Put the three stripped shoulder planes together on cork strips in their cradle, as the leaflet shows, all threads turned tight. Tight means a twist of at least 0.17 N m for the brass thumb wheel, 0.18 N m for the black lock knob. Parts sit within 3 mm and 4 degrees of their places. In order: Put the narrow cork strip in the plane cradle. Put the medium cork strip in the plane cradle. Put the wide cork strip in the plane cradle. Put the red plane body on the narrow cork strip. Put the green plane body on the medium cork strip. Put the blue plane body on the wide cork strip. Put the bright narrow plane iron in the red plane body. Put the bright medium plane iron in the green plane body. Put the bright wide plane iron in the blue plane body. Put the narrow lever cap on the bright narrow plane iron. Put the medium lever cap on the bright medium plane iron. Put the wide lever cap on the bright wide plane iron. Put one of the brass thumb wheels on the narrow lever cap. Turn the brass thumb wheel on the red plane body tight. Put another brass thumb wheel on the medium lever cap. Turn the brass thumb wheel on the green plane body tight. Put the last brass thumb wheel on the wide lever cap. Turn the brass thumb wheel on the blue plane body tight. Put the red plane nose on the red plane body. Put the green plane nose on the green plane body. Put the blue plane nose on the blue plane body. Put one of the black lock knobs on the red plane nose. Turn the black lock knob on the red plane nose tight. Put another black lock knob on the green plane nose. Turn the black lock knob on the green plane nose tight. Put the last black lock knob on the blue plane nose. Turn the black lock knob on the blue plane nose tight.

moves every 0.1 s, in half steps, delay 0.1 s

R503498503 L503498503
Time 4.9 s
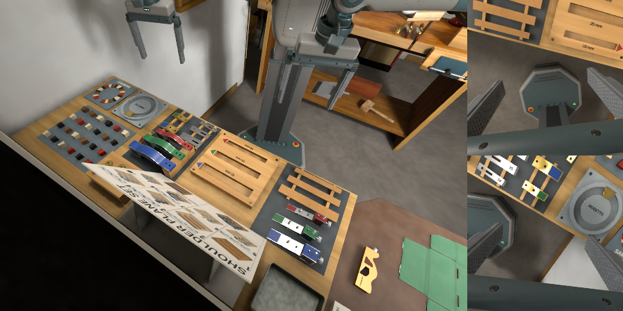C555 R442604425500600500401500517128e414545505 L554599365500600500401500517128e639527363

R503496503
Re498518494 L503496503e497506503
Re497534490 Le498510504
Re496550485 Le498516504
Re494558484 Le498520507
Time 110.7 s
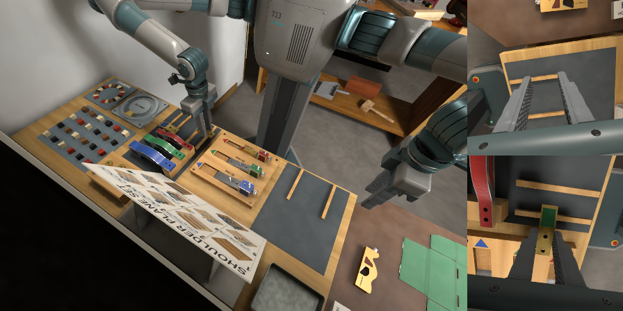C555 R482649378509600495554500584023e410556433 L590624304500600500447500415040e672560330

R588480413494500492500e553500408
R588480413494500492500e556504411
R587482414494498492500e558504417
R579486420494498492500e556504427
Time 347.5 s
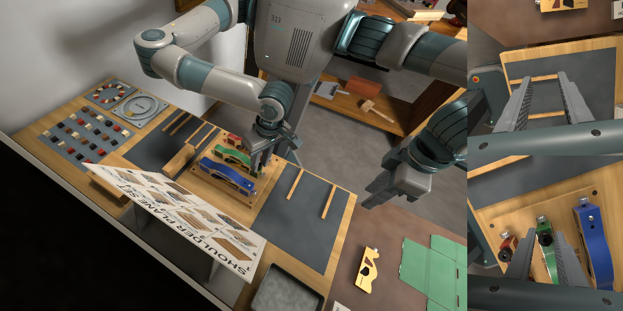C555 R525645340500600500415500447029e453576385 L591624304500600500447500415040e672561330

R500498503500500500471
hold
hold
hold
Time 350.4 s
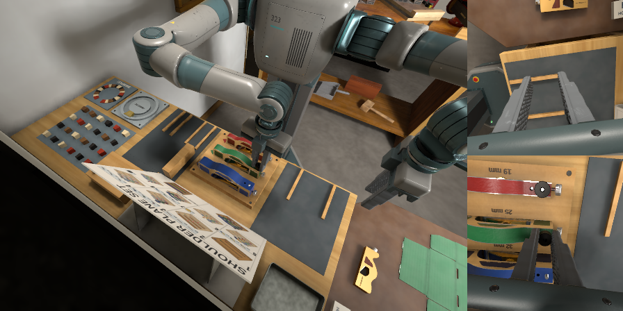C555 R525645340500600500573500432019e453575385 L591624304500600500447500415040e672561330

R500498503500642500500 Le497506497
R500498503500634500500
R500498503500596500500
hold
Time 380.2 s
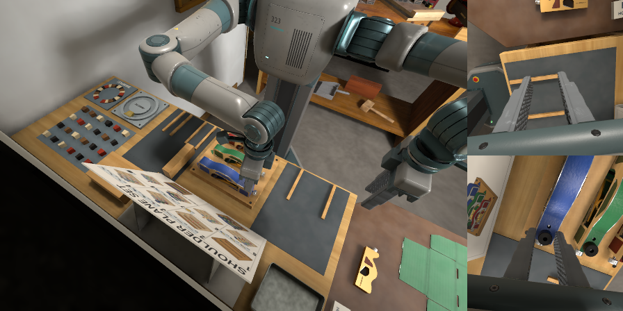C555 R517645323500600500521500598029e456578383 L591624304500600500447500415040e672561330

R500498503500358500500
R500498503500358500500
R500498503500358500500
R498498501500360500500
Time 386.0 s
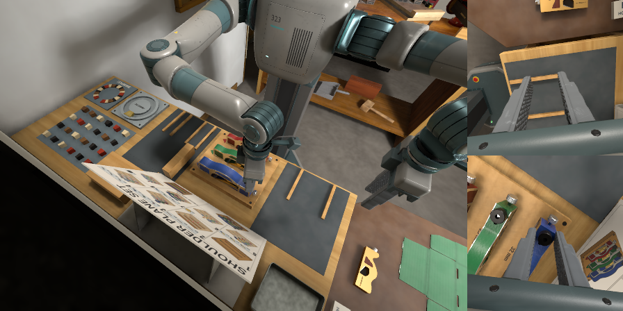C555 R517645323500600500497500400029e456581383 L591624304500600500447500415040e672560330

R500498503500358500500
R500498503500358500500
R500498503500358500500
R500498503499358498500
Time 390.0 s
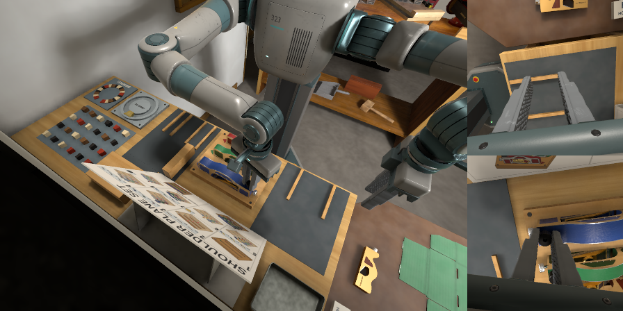C555 R517645323500600500441500581019e456578383 L591624304500600500447500415040e672560330

R501498502500642500500
R501498502500642500500
R501498502500642500500
R501498502500642500500
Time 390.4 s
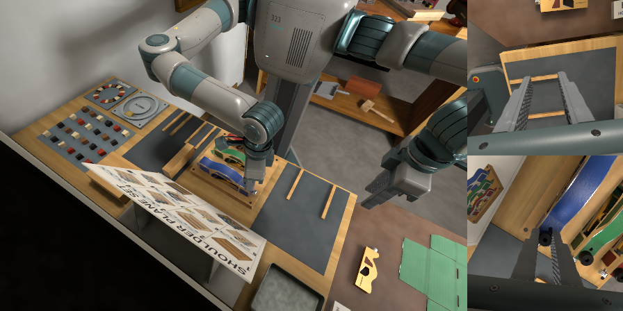C555 R517645323500600500521500598019e456578383 L590624304500600500447500415040e672560330

R501498502500642500500
R501498502499642498500
R501498502499642498500
R501498502499642498500
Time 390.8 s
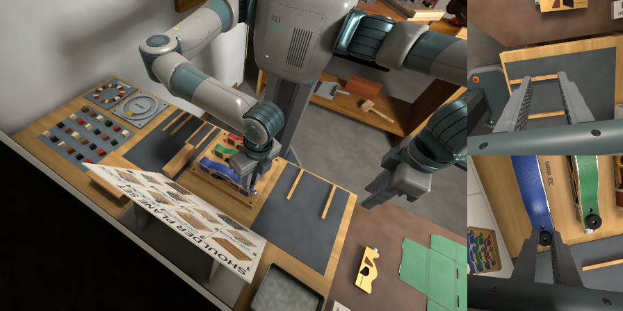C555 R517645324499600500587500549019e456578383 L590624304500600500447500415040e672560330

R501498502499642498500
R501498502499642498500
R501498502499642498500
R501498502499642498500
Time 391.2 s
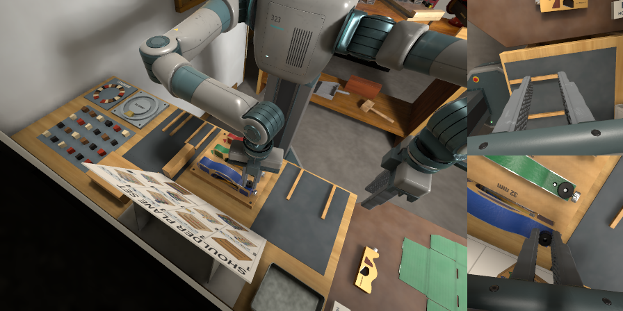C555 R517645324500600500595500467019e456579383 L591624304500600500447500415040e672560330

R501498502499642498500
R501498502500642500500
R501498502500642500500
R500498503500642500500
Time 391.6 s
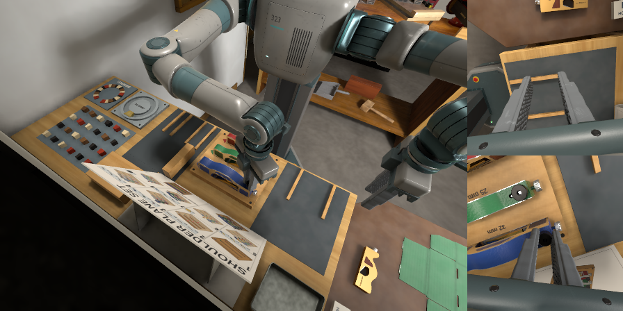C555 R517645324500600500538500408019e456580383 L591624304500600500447500415040e672560330

R500498503500636500500
R500498503500596500500
R500498503500550500500
hold
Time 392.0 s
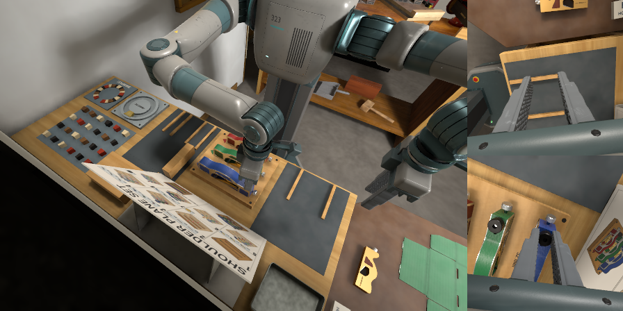C555 R517645323500600500463500407019e456581383 L591624304500600500447500415040e672560330

hold
hold
R500498503500500500510
hold
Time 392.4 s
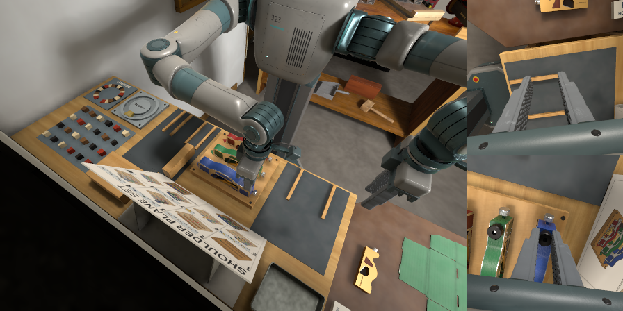C555 R517645323500600500456500410019e456581383 L591624304500600500447500415040e672560330

hold
hold
R500498503498492501500
R500498503498454501500
R500498503500408500500
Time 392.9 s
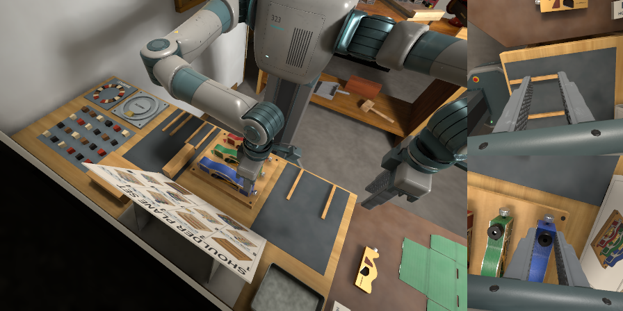C555 R517645323500600500457500410029e456581383 L591624304500600500447500415040e672560330

R500498503500374500500
R500496503500362500500
R498496501499360498500
R497496503499358498500
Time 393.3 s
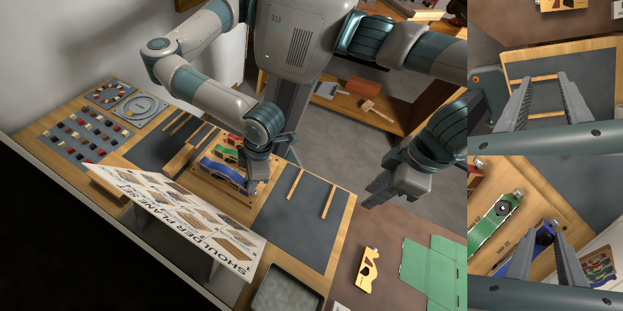C555 R517645323500600500518500402029e456580383 L591624304500600500447500415040e672560330

R497498503500358500500
R498498504500358500500
R501498504500358500500
R501498504500358500500
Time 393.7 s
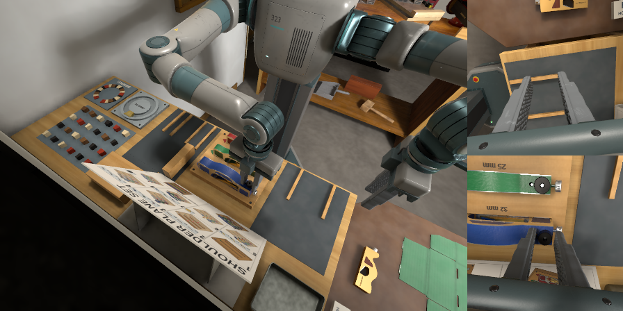C555 R517645323500600500586500448029e456579383 L590624304500600500447500415040e672560330

R500498503500358500500
R500498503499358498500
R500498503499358498500
R500498503500358500500
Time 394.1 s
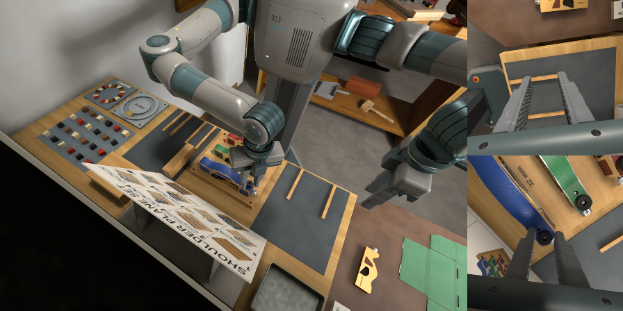C555 R517645323500600500595500530029e456578383 L591624304500600500447500415040e672560330

R500498503500358500500
R500498503500358500500
R500498503500358500500
R500498503500358500500
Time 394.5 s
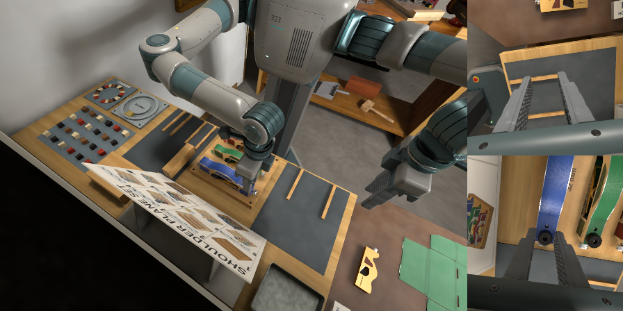C555 R517645323500600500541500591029e456578383 L591624304500600500447500415040e672560330

R500498503500358500500
R500498503500358500500
R500498503500358500500
R500498503500358500500
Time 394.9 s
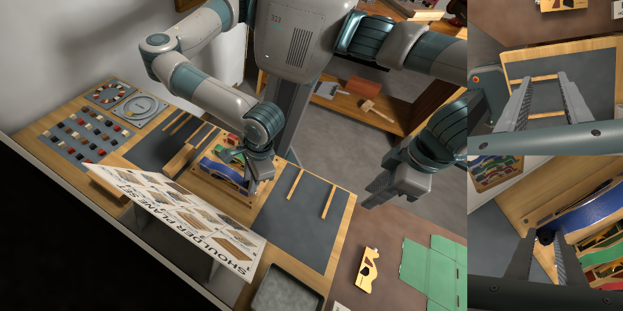C555 R517645323500600500459500591029e456577383 L591624304500600500447500415040e672560330

R500498503500360500500
R498498504500360500500
R498498504500358500500
R497498503500366500500
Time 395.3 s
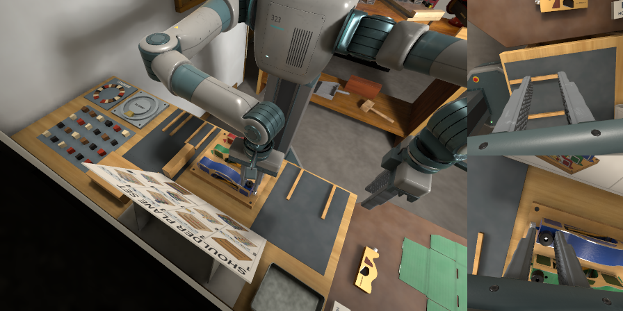C555 R517645323500600500405500530029e456577383 L591624304500600500447500415040e672560330

R498498501500404500500
hold
R500498503500484500500
hold
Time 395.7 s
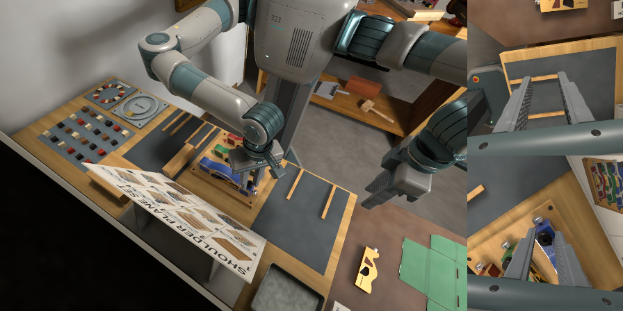C555 R517645323500600500405500469029e456577383 L591624304500600500447500415040e672560330

hold
R500498503500500500471
hold
hold
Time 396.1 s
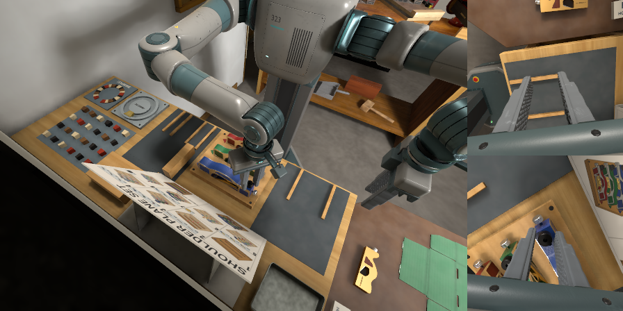C555 R517645323500600500405500467021e456577383 L591624304500600500447500415040e672560330

hold
R500498503500508500500
R500498503500548500500
R500498503500592500500
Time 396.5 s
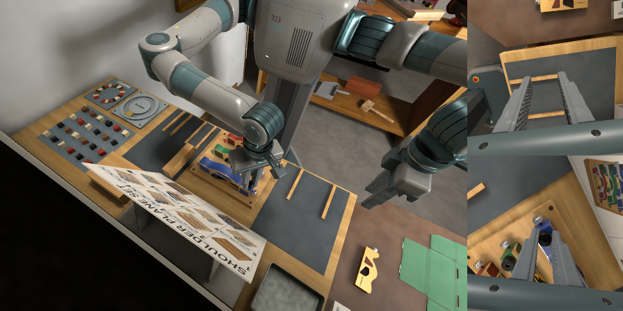C555 R517645323500600500405500470019e456577383 L591624304500600500447500415040e672560330

R500498503500626500500
R500498503500638500500
R501498504500640500500
R501498504500642500500
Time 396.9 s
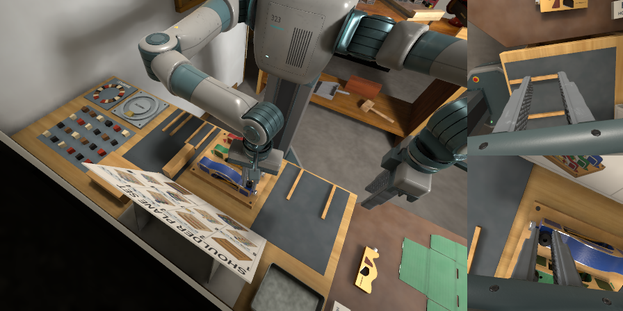C555 R517645323500600500408500540019e456577383 L590624304500600500447500415040e672560330

R501498504500642500500
R503498503500642500500
R501498502500642500500
R501498502500642500500e506514498
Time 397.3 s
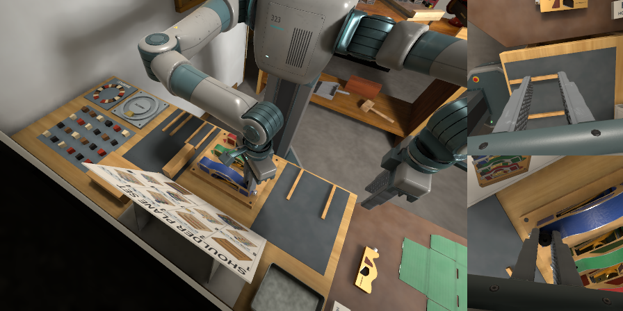C555 R517645323500600500469500595019e456577383 L590624304500600500447500415040e672560330

R501498502500642500500 Le497508497
R501498502500642500500
R501498502500642500500
R501498502500642500500
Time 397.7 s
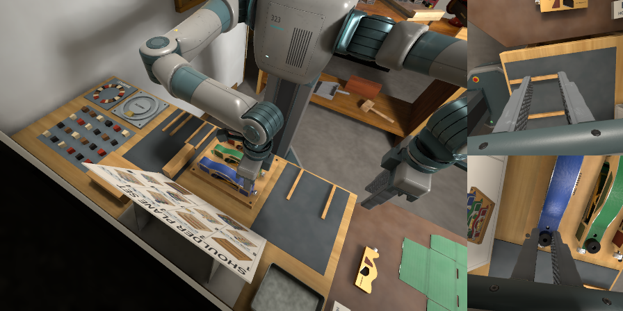C555 R517645324500600500551500586019e456580383 L591624304500600500447500415040e672561330

R501498502500642500500
R501498502500642500500
R501498502500642500500e503498497
R501498502500642500500 Le496500498
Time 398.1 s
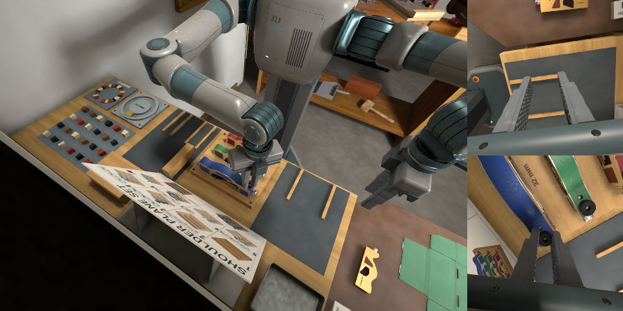C555 R517645324500600500598500519019e456580383 L591624304500600500447500415040e672561330

R501498502500642500500
R501498502500642500500e504508499
R501498502500642500500 Le497498497
R501498502500642500500
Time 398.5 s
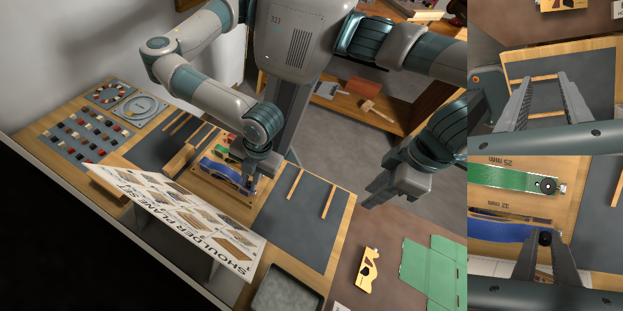C555 R517645324500600500580500439019e456579383 L590624304500600500447500415040e672561330

R501498502500642500500
R500498503500642500500
R500498503500642500500
R500498503500634500500
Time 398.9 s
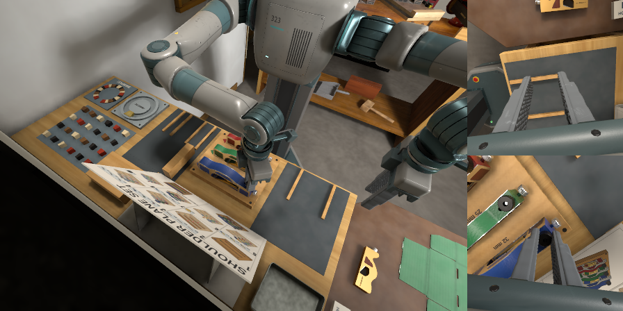C555 R517645323500600500508500400019e456582383 L591624304500600500447500415040e672561330

R500498503500596500500
hold
hold
R500498503500504500500
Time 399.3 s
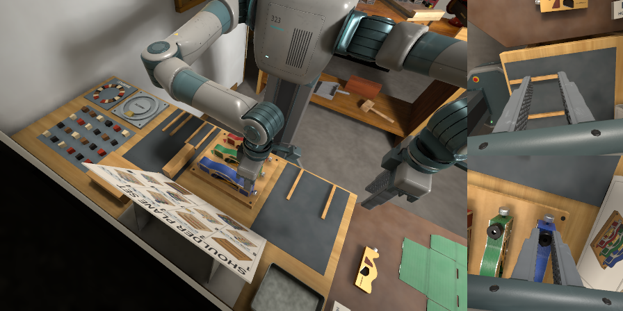C555 R517645323500600500457500410019e456582383 L591624304500600500447500415040e672561330

hold
hold
R500498503500500500510
hold
hold
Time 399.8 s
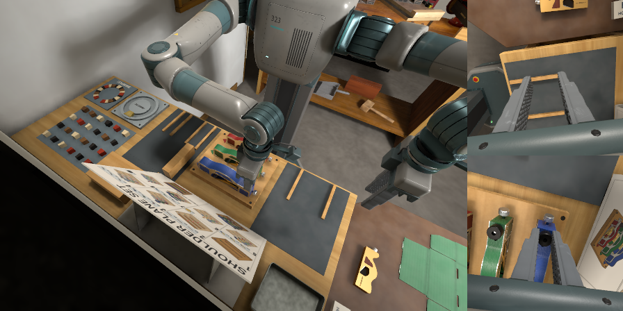C555 R517645323500600500456500410020e456582383 L591624304500600500447500415040e672561330

hold
R500498503500492500500
R500498503500452500500
R500498503500406500500
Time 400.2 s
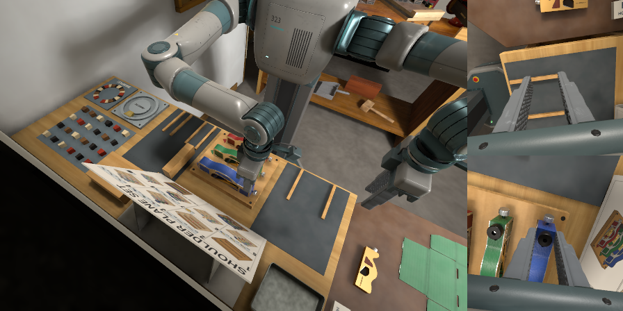C555 R517645323500600500459500409029e456582383 L591624304500600500447500415040e672561330

R500496503500374500500
R498496504499360498500
R498498504499358498500
R498498504500356500500
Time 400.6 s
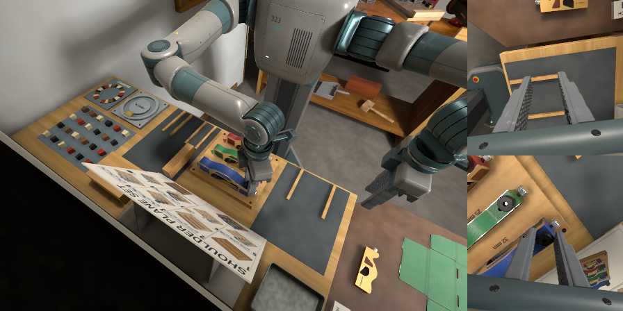C555 R517645323500600500529500404029e456581383 L591624304500600500447500415040e672561330

R500498503498356501500
R500498503500356500500
R500498503499356498500
R498498501500356500500
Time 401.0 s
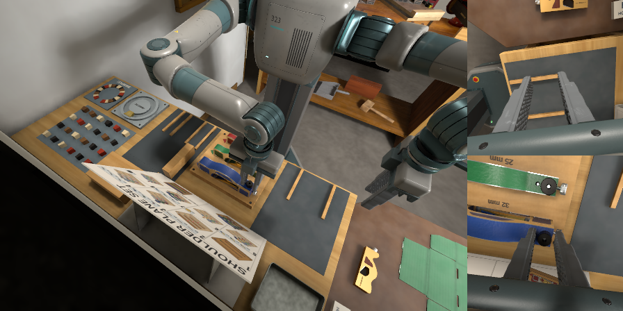C555 R517645324500600500591500459029e456580383 L591624304500600500447500415040e672561330

R498498501499356498500
R500498503500356500500
R500498503500356500500
R500498503500356500500
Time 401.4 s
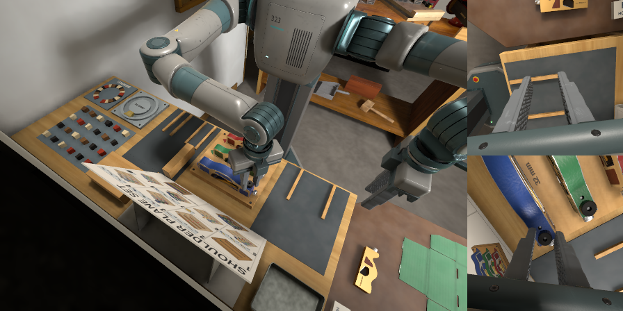C555 R517645323500600500590500543029e456580383 L591624304500600500447500415040e672561330

R500498503500356500500
R500498503500356500500
R498498504500356500500
R498498504500358500500
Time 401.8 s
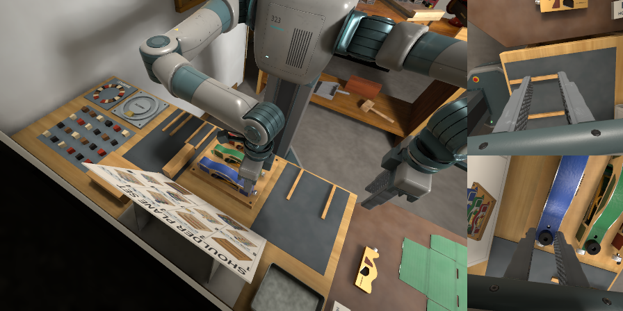C555 R517645323500600500527500596029e456579383 L591624304500600500447500415040e672561330

R498498504500358500500
R500498503500356500500
R500498503500356500500
R500498503500364500500
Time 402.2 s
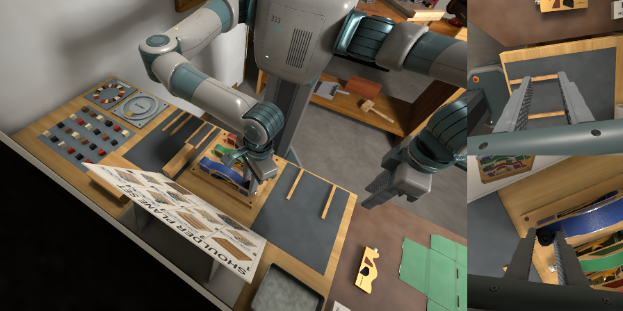C555 R517645323500600500445500584029e456578383 L591624304500600500447500415040e672561330

R500496503500404500500
R500496503500450500500
hold
hold
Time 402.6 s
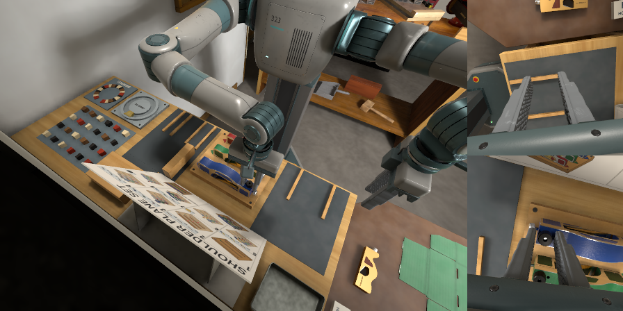C555 R517645323500600500410500544029e456578383 L591624304500600500447500415040e672561330

hold
R500498503500500500471
hold
hold
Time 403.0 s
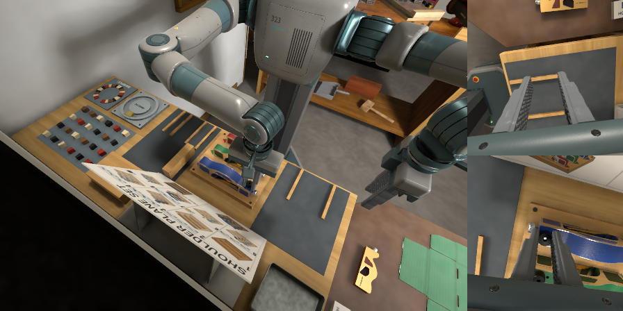C555 R517645323500600500410500544019e456578383 L591624304500600500447500415040e672561330

hold
R500498503500508500500
R500498503500546500500
R500498503500590500500
R500498503500624500500
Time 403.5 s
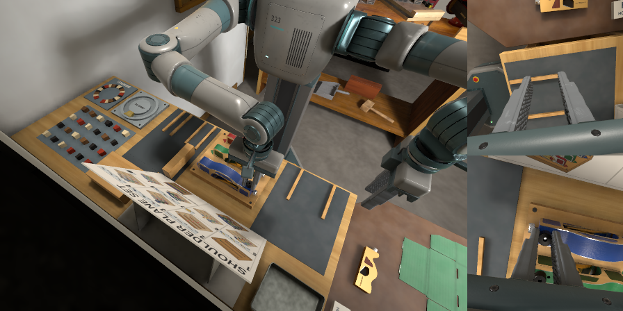C555 R517645323500600500414500550019e456578383 L591624304500600500447500415040e672561330

R501498502500636500500
R501498502500640500500
R501498502500640500500
R501498502499640498500
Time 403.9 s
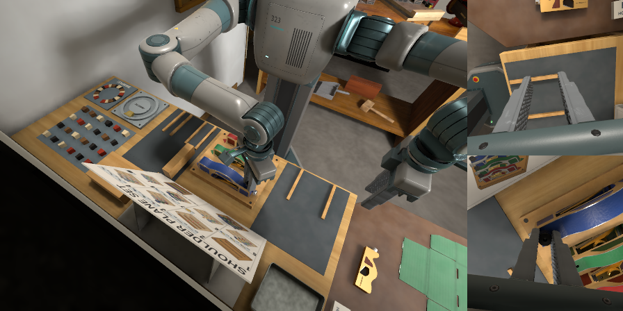C555 R517645323500600500472500596019e456578383 L590624304500600500447500415040e672561330

R500498503500640500500
R500498503500640500500
R501498502500640500500
R501498502500640500500
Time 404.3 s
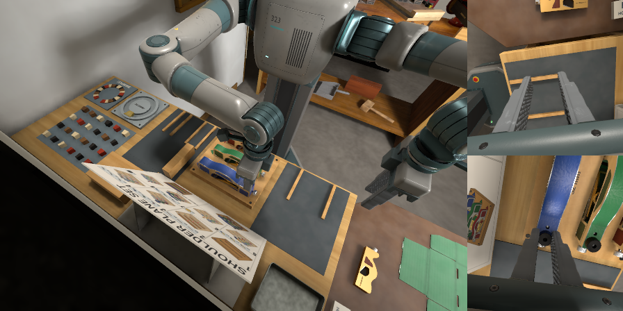C555 R517645323500600500553500585019e456579383 L591624304500600500447500415040e672561330

R501498502500640500500
R501498502500640500500
R501498502498640501500
R501498502498640501500
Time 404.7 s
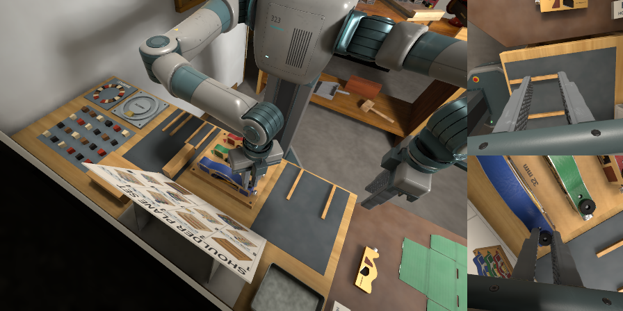C555 R517645323500600500598500518019e456579383 L590624304500600500447500415040e672561330

R501498502500640500500
R501498502500640500500
R500498503500634500500
R501498504500596500500
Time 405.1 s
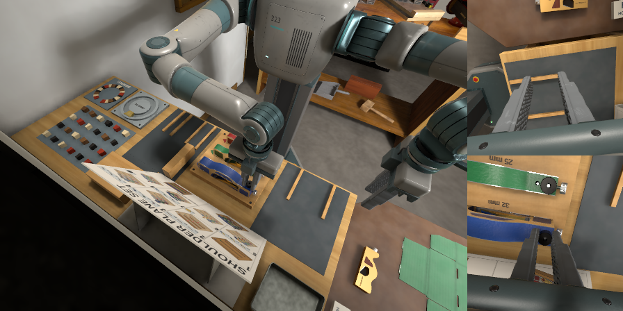C555 R517645323500600500580500440020e456579383 L591624304500600500447500415040e672561330

hold
hold
hold
hold
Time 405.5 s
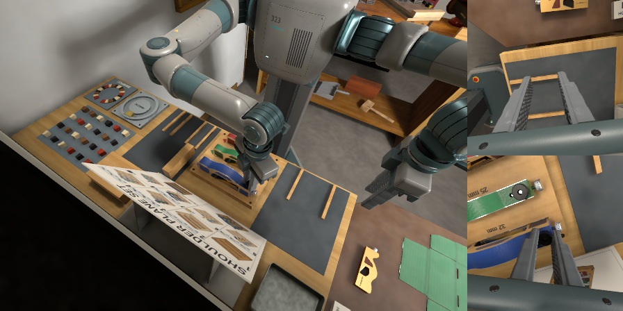C555 R517645324500600500549500413020e456580383 L591624304500600500447500415040e672561330

R501498502499500498513
hold
hold
hold
